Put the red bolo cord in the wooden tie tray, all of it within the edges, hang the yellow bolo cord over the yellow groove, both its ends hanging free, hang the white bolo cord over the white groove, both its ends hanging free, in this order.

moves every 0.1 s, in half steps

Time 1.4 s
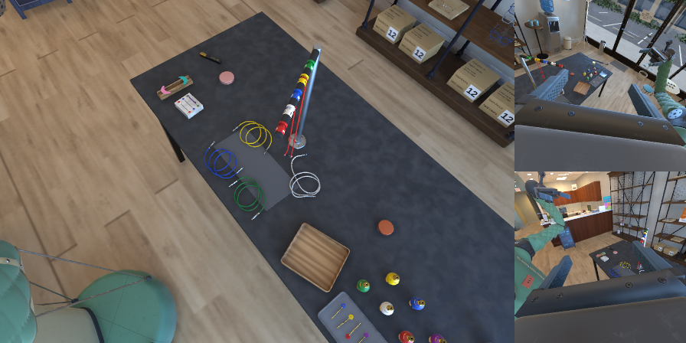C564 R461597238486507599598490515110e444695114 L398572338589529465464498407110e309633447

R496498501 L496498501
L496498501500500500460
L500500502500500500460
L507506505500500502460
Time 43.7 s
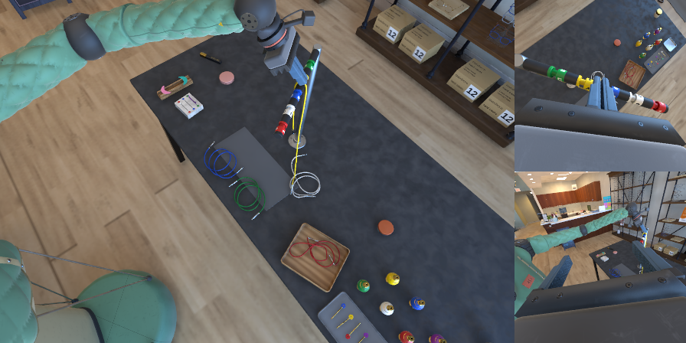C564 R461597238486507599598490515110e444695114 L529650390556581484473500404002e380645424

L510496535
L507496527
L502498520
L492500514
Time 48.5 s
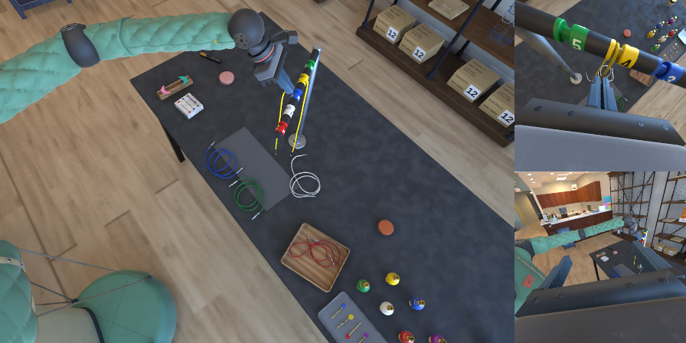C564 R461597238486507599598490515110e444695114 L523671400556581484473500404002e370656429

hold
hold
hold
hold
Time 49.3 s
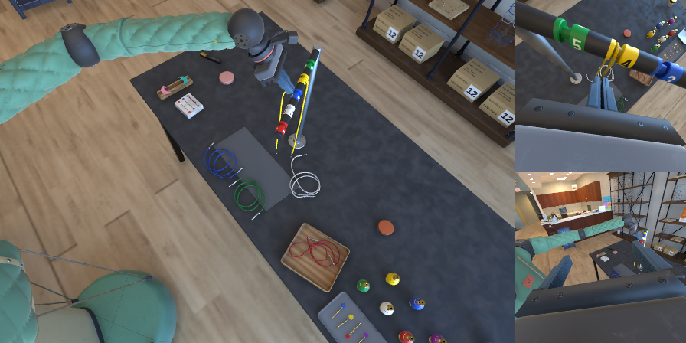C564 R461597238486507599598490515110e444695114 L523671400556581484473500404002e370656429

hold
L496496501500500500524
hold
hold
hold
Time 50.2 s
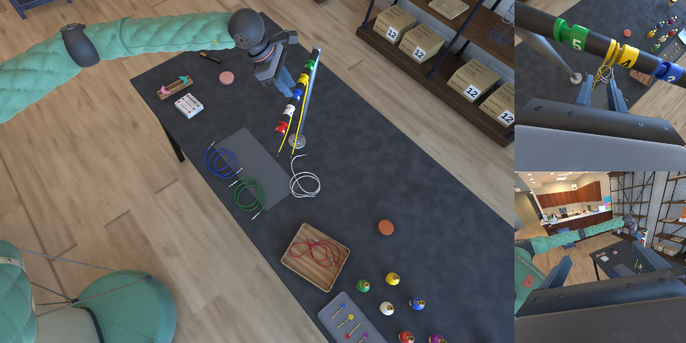C564 R461597238486507599598490515110e444695114 L523671400556581484473500404026e370656429

L471494509500498500500
L455500512500494500496
L448512507500490498496
L462538494500482498496
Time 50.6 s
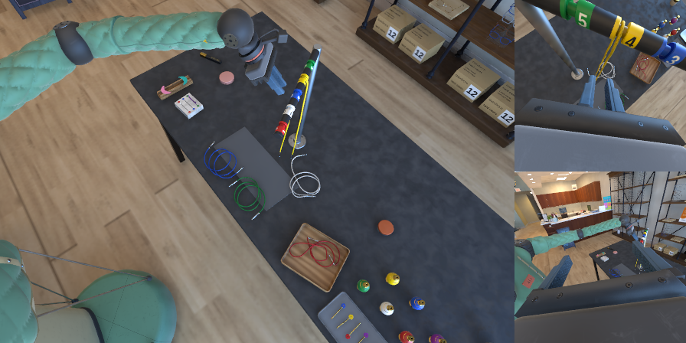C564 R461597238486507599598490515110e444695114 L517671402556581486476500403018e363657432

L484564478500474500496
L500588464500470502500
L507598458500466500500e523542480
L508608456500464500500e528548475
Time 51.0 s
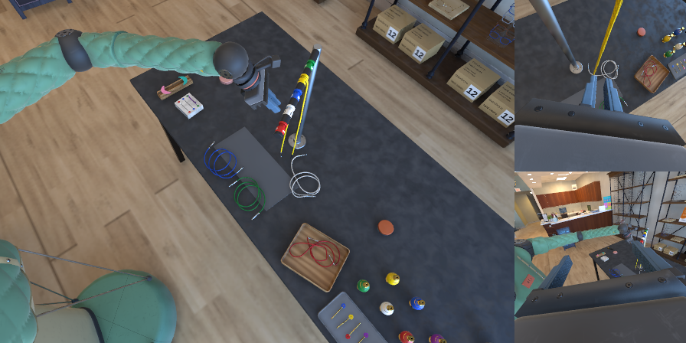C564 R461597238486507599598490515110e444695114 L515689396558581499498500400014e362664431

L509602462502464498500
L509606462502462500500
L514606465500462500500
L519602470500464498500
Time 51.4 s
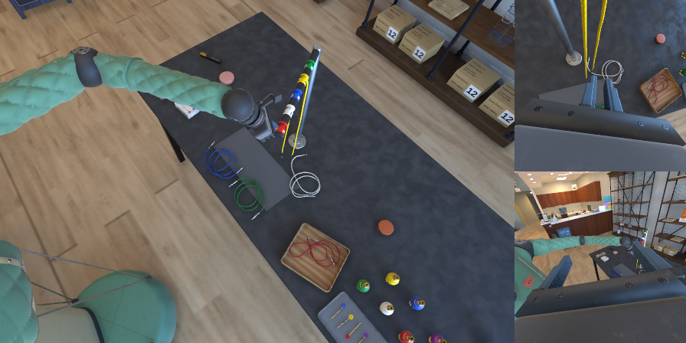C564 R461597238486507599598490515110e444695114 L518711388557581515524500403014e368675425

L524600473500466498500
L529596481500466500500
L532592484502468500500
L530588487502470500500e556542437
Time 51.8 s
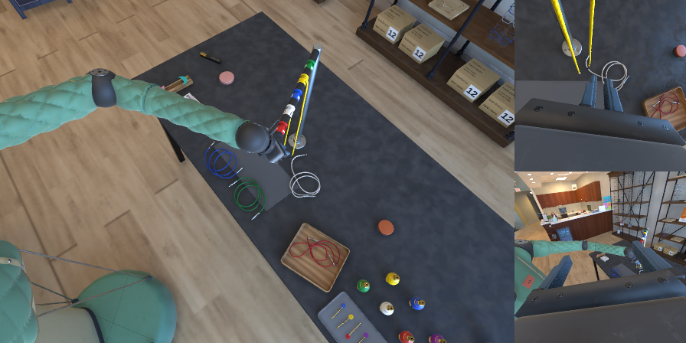C564 R461597238486507599598490515110e444695114 L524732383552581528547500412014e377686414

L530586488500470500500e556538435
L532582496500474498500
L533588502502478498500
L537592512502482500500
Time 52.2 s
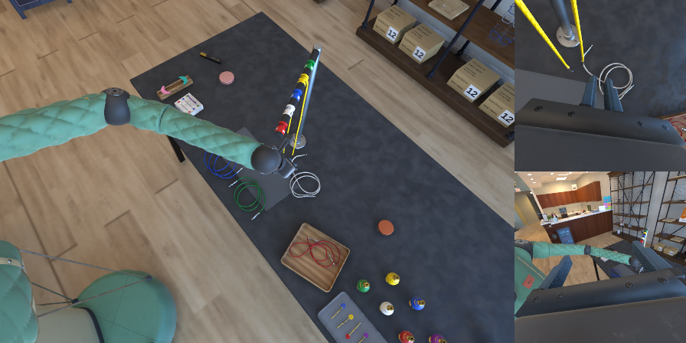C564 R461597238486507599598490515110e444694114 L532751382546581537563500422014e386694403

L538592520500488500500
L533586525500492500500e551504444
L529572525e548492453
L520542521e538492463
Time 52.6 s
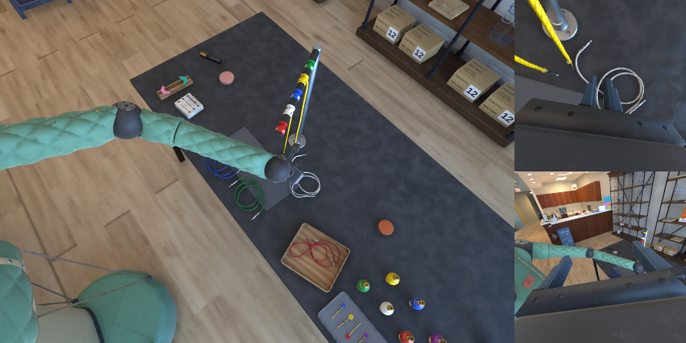C564 R461597238486507599598490515110e445694114 L540769387543581540568501426014e395696393

L508526511
L501508508
hold
hold
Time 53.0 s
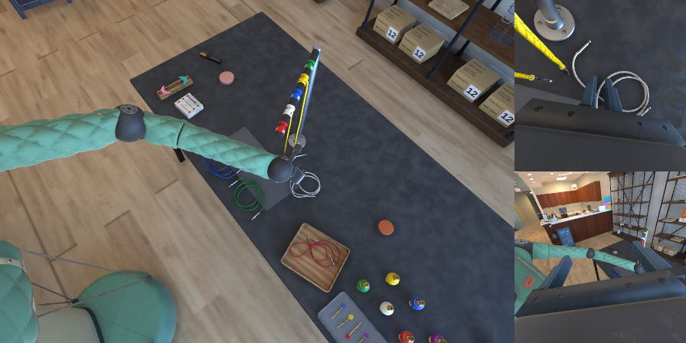C564 R461597238486507599598490515110e445694114 L541773388543581540568500426014e396696391

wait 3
L498496500
hold
L498496500
hold
hold
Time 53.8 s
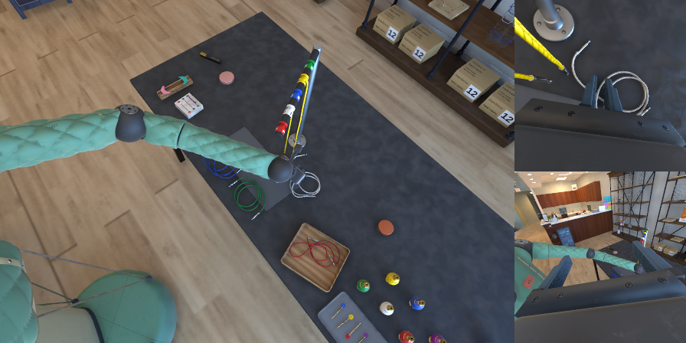C564 R461597238486507599598490515110e444694114 L541773388543581540568500426014e396696391

L498500500500498500500
L498504500
L500508498498498498500
L500508498
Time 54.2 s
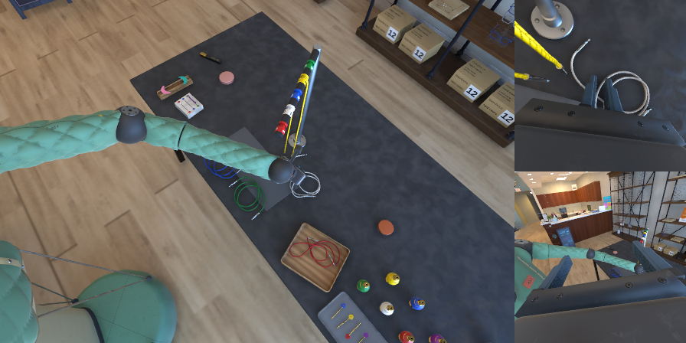C564 R461597238486507599598490515110e445694114 L542774388543581540568500427014e397697390

L498508498
L496506501
L496508503
L498506500
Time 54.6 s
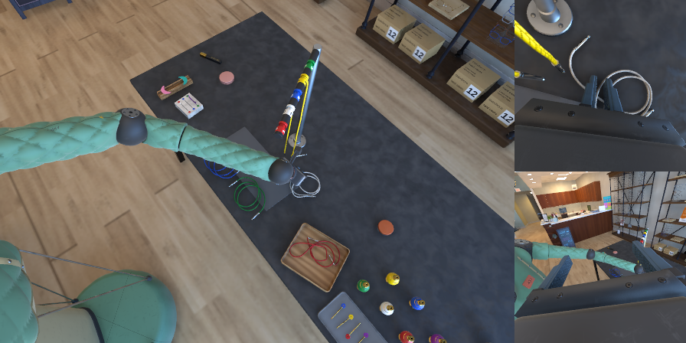C564 R461597238486507599598490515110e444694114 L542777388543581540569499427014e397698389

L498506500
L498506500
L496496501
hold
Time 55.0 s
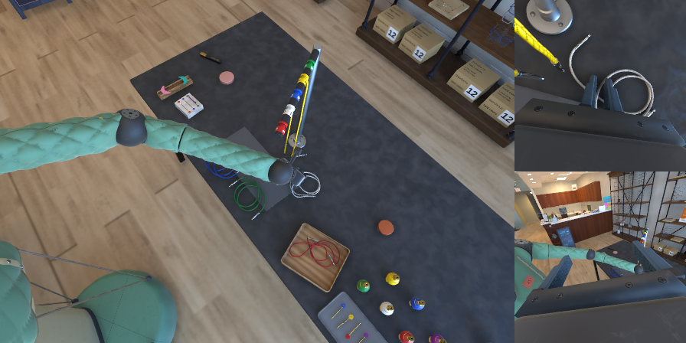C564 R461597238486507599598490515110e444694114 L542777388543581540569500427014e397698388

L498496500
hold
hold
L498496500
L498496500500500500496
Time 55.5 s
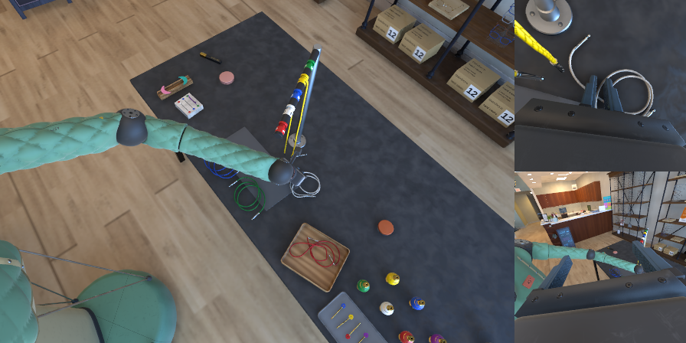C564 R461597238486507599598490515110e445694114 L542777388543581540569499427014e397698388

hold
L498496500500500500496
L498496500500500500497
hold
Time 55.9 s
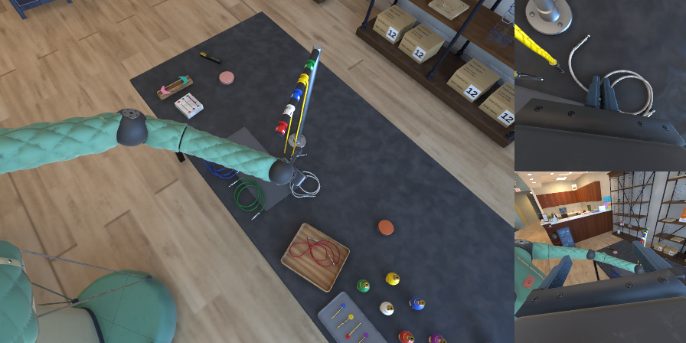C564 R461597238486507599598490515110e445694114 L542777388543581540569500427005e397698388

L496496501500500500497
hold
hold
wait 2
L496484499500502498505
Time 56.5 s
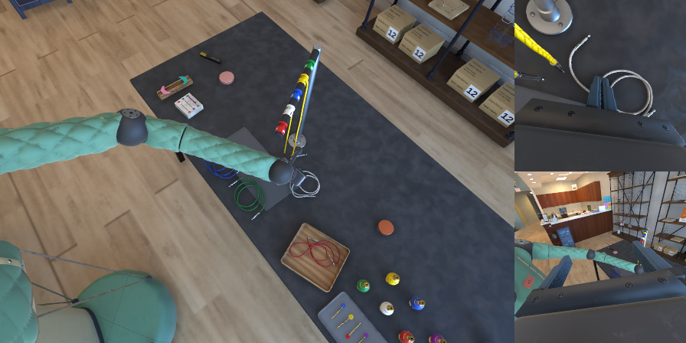C564 R461597238486507599598490515110e445694114 L542777388543581540569500427002e397698388

L491468495
L482444491500504500500
L475426486500508500500
L466408482500514500500
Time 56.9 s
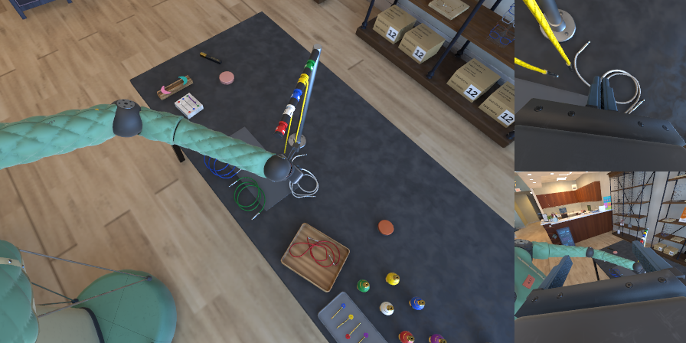C564 R461597238486507599598490515110e445694114 L538765386545581538565499424002e394695395

L458398479500518502500
L456390479500520502500
R496498501 L454392484498520500500
L456392492498518500500
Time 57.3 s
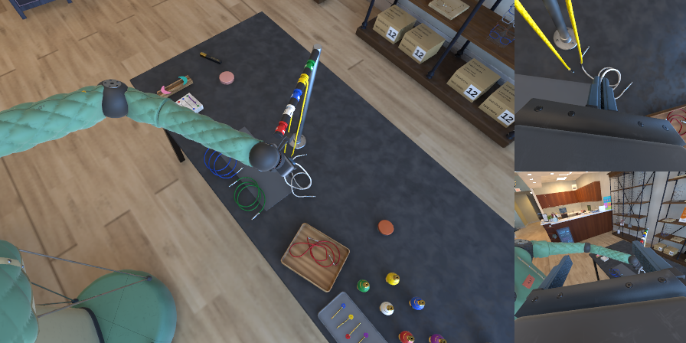C564 R461597238486507599598490515110e444694114 L529744382550581532554500416002e385688408

L460396501500514502500e477452543
L465398510500512502500
L466392516500510500500
L465394518498508500500
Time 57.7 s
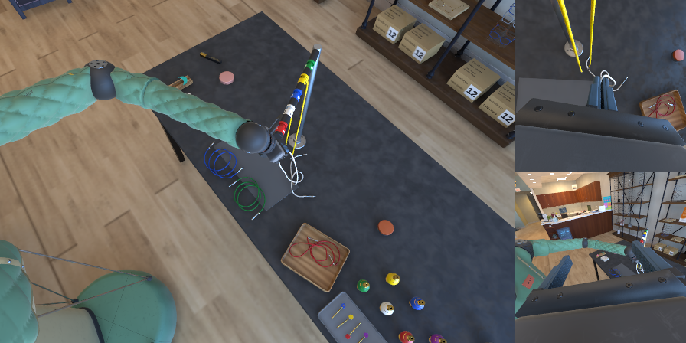C564 R461597238486507599598490515110e444695114 L523723384552581528547500412002e378678417

L463388521500508500500
L461386523500508502500
L463388521500508500500e483446527
L463388523498506500500
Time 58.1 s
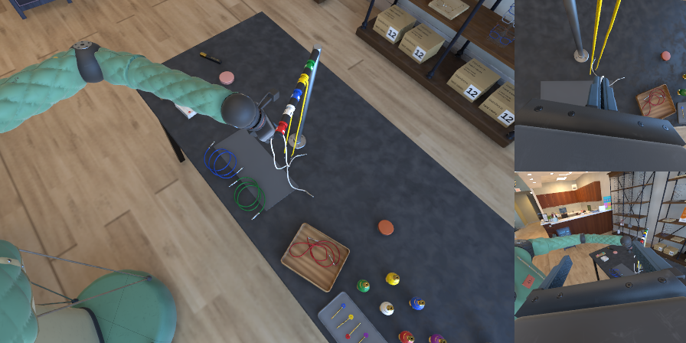C564 R461597238486507599598490515110e444695114 L515700388553581525542500409002e372668425

L463388521498508500500
L463390521500508502500
L463390519500508500500
L460390513500510500500
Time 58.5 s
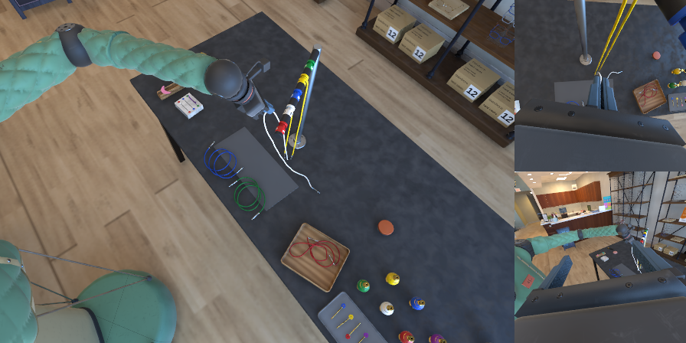C564 R461597238486507599598490515110e444695114 L508678392554581522537500407002e366658431

L455390508500514500500
L453396498500516502500
L452406490500518502500e478458516
L451420478498522502500
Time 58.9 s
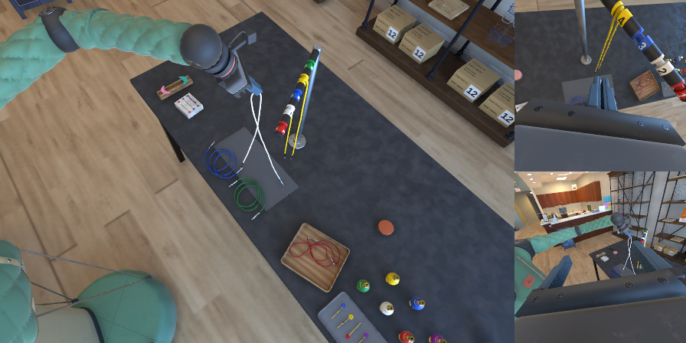C564 R461597238486507599598490515110e444695114 L500660391556581517528501404002e359648435

L452432470498524500500
L456448459500524500500
L463462450500526500500
L473476442500526502500
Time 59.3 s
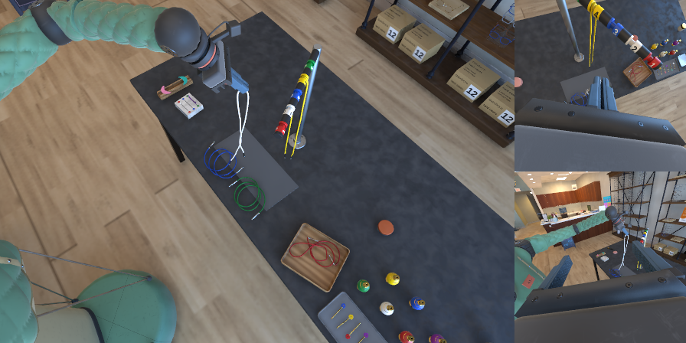C564 R461597238486507599598490515110e444695114 L492649383557582507511501401002e355644438

L482484434498526502500
L493488426498526500500
L500490423500526500500
L510490421500524500500
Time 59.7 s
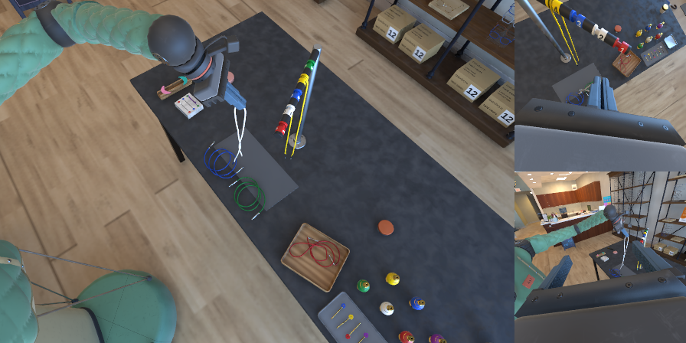C564 R461597238486507599598490515110e444695114 L491647366557582495490501401002e359644436

L517490426500522500500
L525492433498518500500e556498472
L530494440500514500500
L533494447500510500500
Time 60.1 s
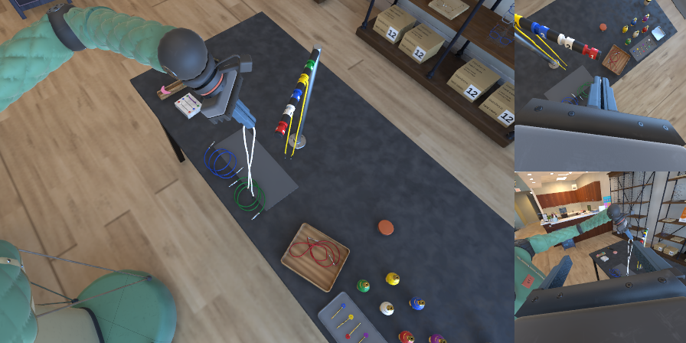C564 R461597238486507599598490515110e444695114 L497646353555583488478501402002e370643431

L536496453500508500500
L538494463500506500500
L535496467500506498500
L528496475
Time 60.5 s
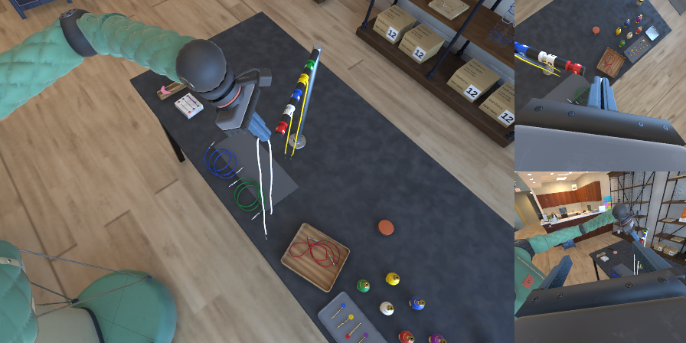C564 R461597238486507599598490515110e444695114 L505646345555582485474501404002e379642425

L519496480500502500500
L512496486
L507496493
hold
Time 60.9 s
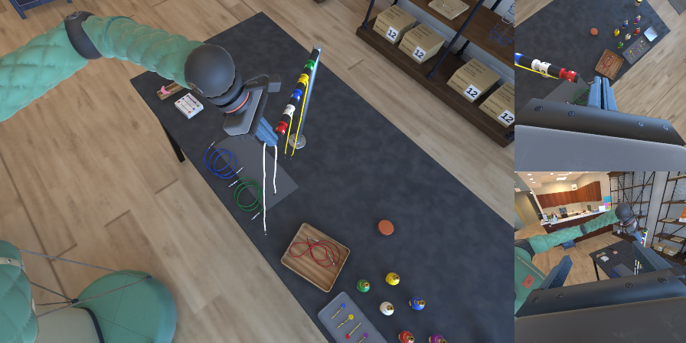C564 R461597238486507599598490515110e444695114 L508646342554583485473501404002e383642422

L498496500
hold
hold
hold
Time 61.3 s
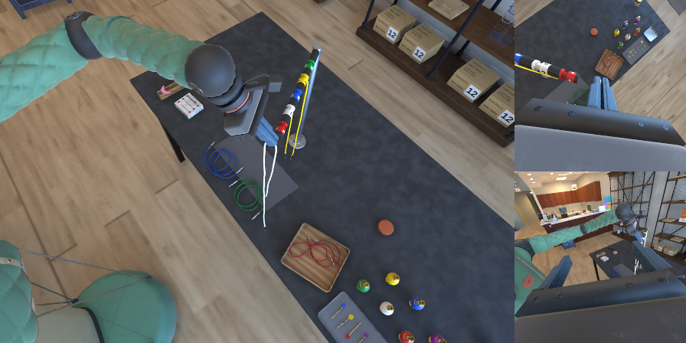C564 R461597238486507599598490515110e444695114 L508646342554583485473501404002e383642422

hold
L494498501
hold
hold
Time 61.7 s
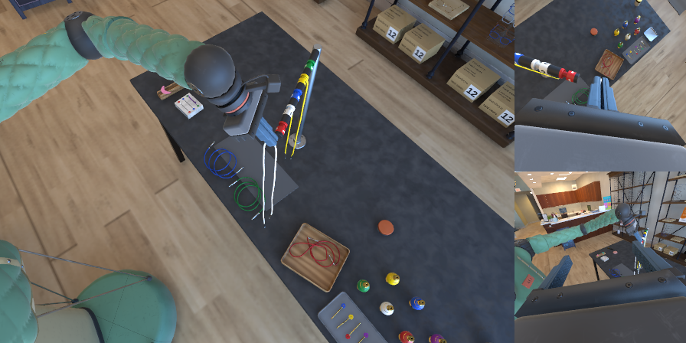C564 R461597238486507599598490515110e444695114 L508646342554583485473501404002e383642422

hold
hold
L496496501
hold
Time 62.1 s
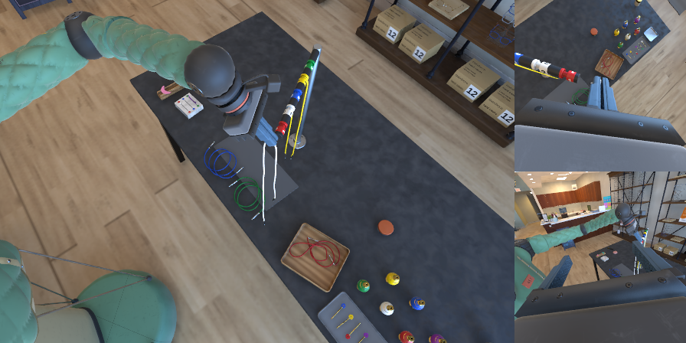C564 R461597238486507599598490515110e444695114 L508646342554583485473501404002e383642422

hold
hold
hold
hold
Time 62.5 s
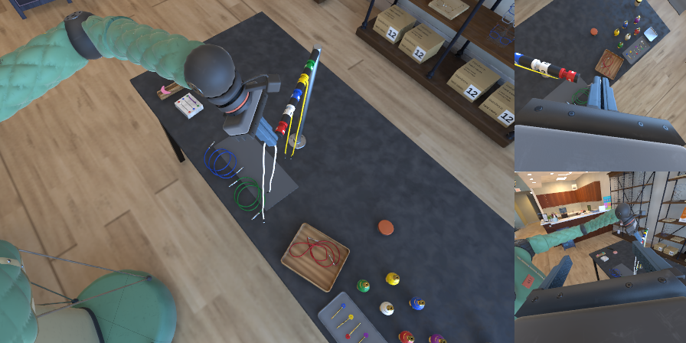C564 R461597238486507599598490515110e444695114 L508646342554583485473501404002e383642422

hold
hold
hold
hold
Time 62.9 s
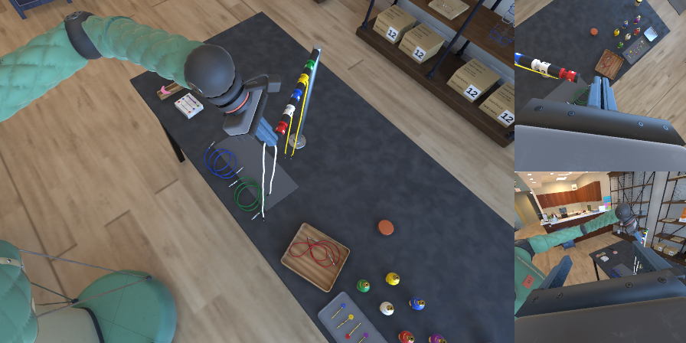C564 R461597238486507599598490515110e444695114 L508646342554583485473501404002e383642422

hold
hold
hold
hold
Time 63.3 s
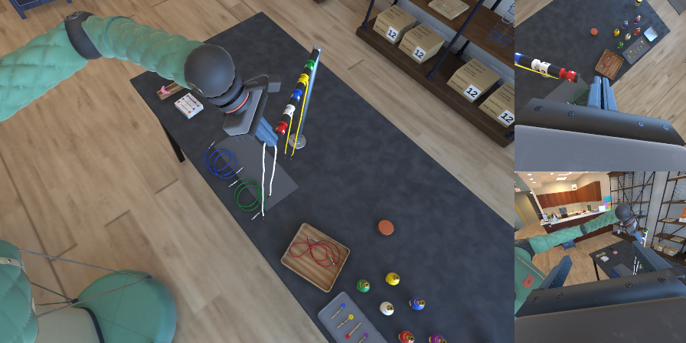C564 R461597238486507599598490515110e444695114 L508646342554583485473501404002e383642422

hold
hold
hold
hold
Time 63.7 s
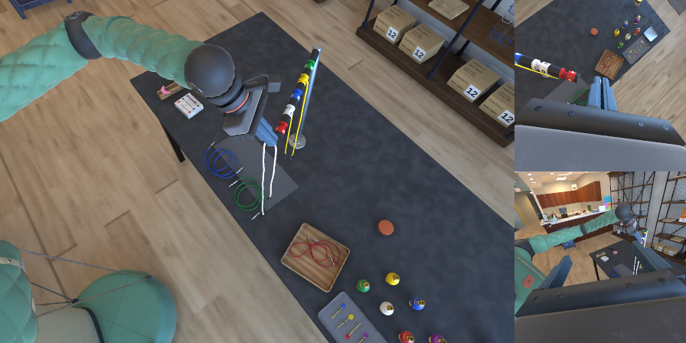C564 R461597238486507599598490515110e444695114 L508646342554583485473501404002e383642422

hold
hold
hold
hold
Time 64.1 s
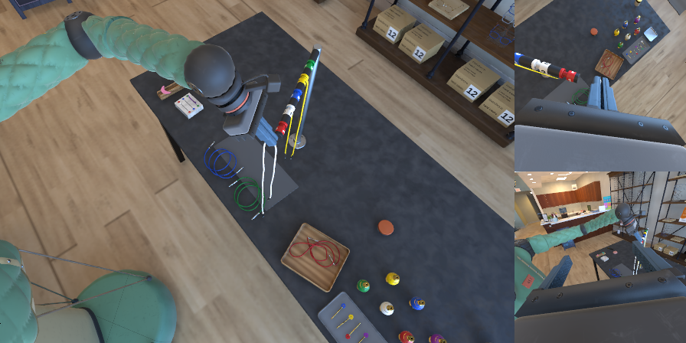C564 R461597238486507599598490515110e444695114 L508646342554583485473501404002e383642422

hold
hold
hold
hold
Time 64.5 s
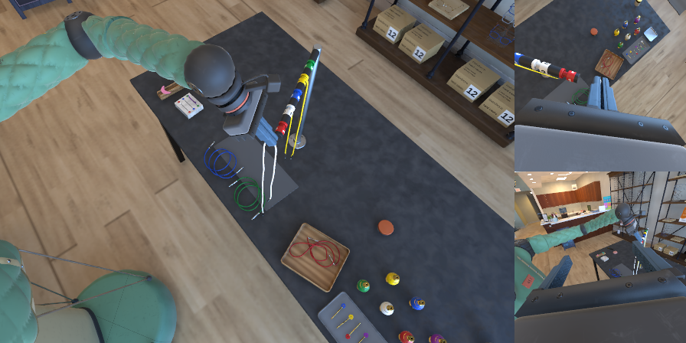C564 R461597238486507599598490515110e444695114 L508646342554583485473501404002e383642422

hold
hold
hold
hold
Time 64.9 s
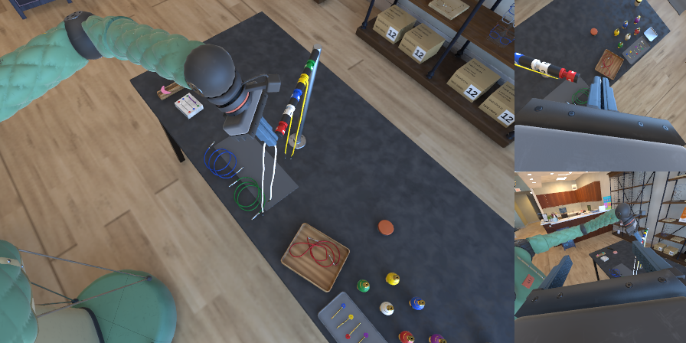C564 R461597238486507599598490515110e444695114 L508646342554583485473501404002e383642422

hold
hold
hold
hold
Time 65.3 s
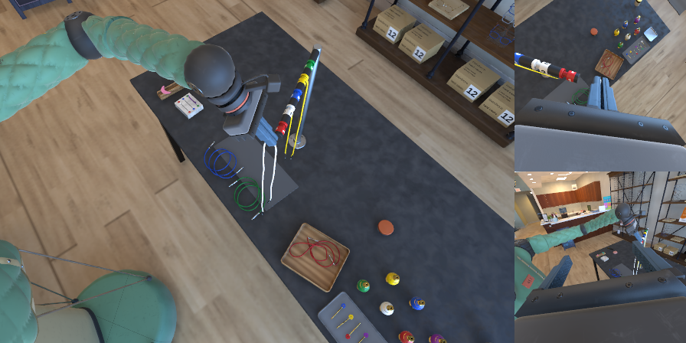C564 R461597238486507599598490515110e444695114 L508646342554583485473501404002e383642422

hold
L498504502
L503512506
L506518513
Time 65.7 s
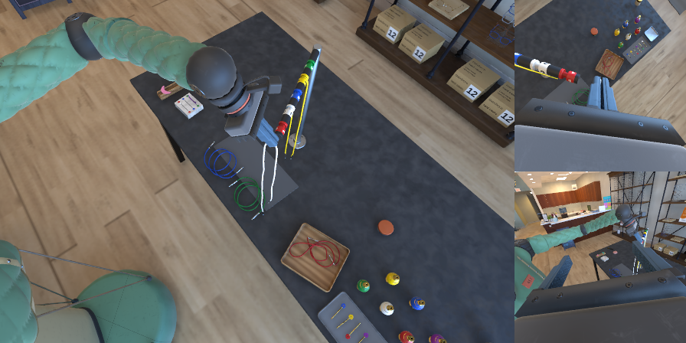C564 R461597238486507599598490515110e444695114 L509648343554583485473500404002e383643422

L510516521498500500500
L511508528
L511500537
L514498544
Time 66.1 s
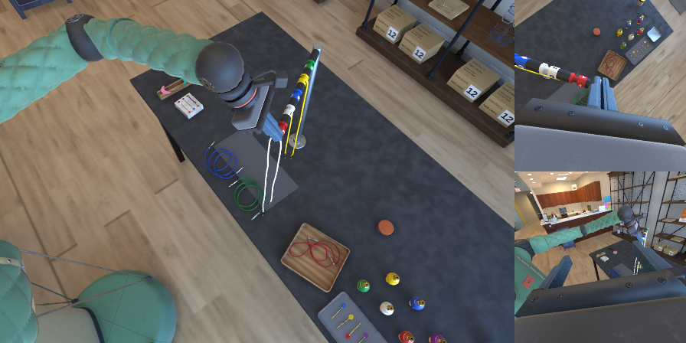C564 R461597238486507599598490515110e444695114 L512650349554583485473500404002e382644423

L515498548500500498500
L517496552
L518496556
L520496553
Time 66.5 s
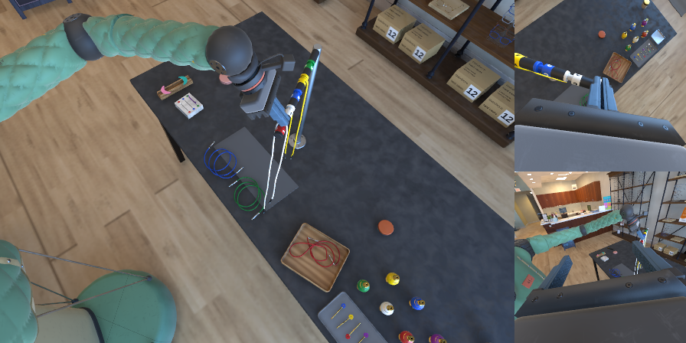C564 R461597238486507599598490515110e444695114 L516650360554582484473500404002e380645424

L517498552
L514498542
L511496537
L510496531
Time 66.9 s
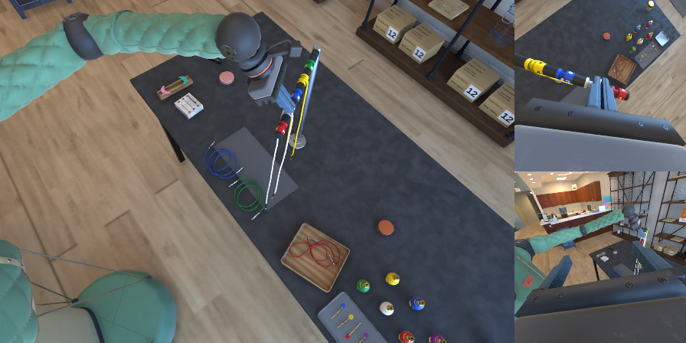C564 R461597238486507599598490515110e444695114 L520650368554582484473500404002e380645425

L506496523
L505498515
L507500507
L516504497
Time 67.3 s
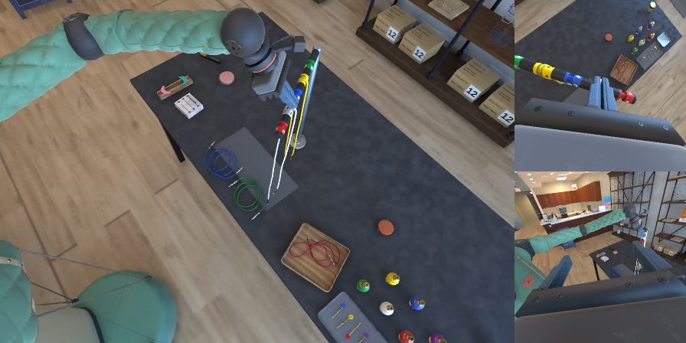C564 R461597238486507599598490515110e444695114 L522650371554582484473500404002e380645424

L525510490
L532518484
L532526486
L523530490
